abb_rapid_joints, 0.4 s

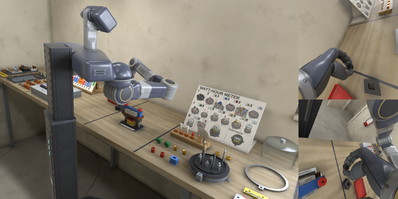R joints -11 84 -76 82 109 -76 -64, 271 196 183, 10 17 -98, -87 49 0, 17, tips 16 27 124, 24 60 125, 6 58 125, -10 43 55, -22 42 51. L joints 86 77 -86 100 94 -62 -18, 453 331 112, -5 -9 -99, -87 49 0, 16, tips 15 -30 124, 24 -61 125, 6 -61 125, -10 -42 56, -22 -41 51. Torso joints 584. Base. Camera -326 -1029 658, 54 77 -34, 83 -55 9
T_ROB_R: MoveAbsJ [-10.7,84.2,-75.9,81.5,109.1,-75.7,-64.3], vmax, fine, tool0;
T_ROB_R: g_MoveTo 16.9;
T_ROB_R: Set_thumb [15.7,27.5,124.5];
T_ROB_R: Set_index [23.6,60.4,125.4];
T_ROB_R: Set_middle [5.7,58.5,125.3];
T_ROB_R: Set_ring [-9.8,43.4,55.4];
T_ROB_R: Set_little [-22.1,41.9,50.7];
T_ROB_L: MoveAbsJ [85.9,76.7,-86.4,99.9,93.6,-61.6,-17.6], vmax, fine, tool0;
T_ROB_L: g_MoveTo 16.4;
T_ROB_L: Set_thumb [15.2,-29.6,124.4];
T_ROB_L: Set_index [24.1,-61.4,125.3];
T_ROB_L: Set_middle [5.8,-60.6,125.4];
T_ROB_L: Set_ring [-10.4,-42.1,56.1];
T_ROB_L: Set_little [-21.8,-41.5,51.1];
Set_torso [584.2];
Set_base [0.0,0.0,0.0];

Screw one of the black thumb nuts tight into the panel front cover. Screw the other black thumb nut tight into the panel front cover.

T_ROB_R: MoveAbsJ [-10.9,84.3,-75.9,81.4,109.1,-75.8,-64.3], vmax, fine, tool0;
T_ROB_R: g_MoveTo 2.1;
T_ROB_R: Set_thumb [15.7,41.5,120.5];
T_ROB_R: Set_index [21.9,52.9,123.1];
T_ROB_R: Set_middle [5.5,50.3,121.9];
T_ROB_R: Set_ring [-9.9,43.6,55.3];
T_ROB_R: Set_little [-21.8,41.9,50.6];
T_ROB_L: MoveAbsJ [86.1,76.6,-86.5,99.9,93.6,-61.5,-17.8], vmax, fine, tool0;
T_ROB_L: g_MoveTo 1.8;
T_ROB_L: Set_thumb [15.9,-49.5,118.3];
T_ROB_L: Set_index [21.8,-51.1,121.4];
T_ROB_L: Set_middle [5.2,-50.2,120.4];
T_ROB_L: Set_ring [-10.6,-42.4,55.7];
T_ROB_L: Set_little [-21.1,-40.6,51.9];
Set_base [-46.2,57.9,-1.8];
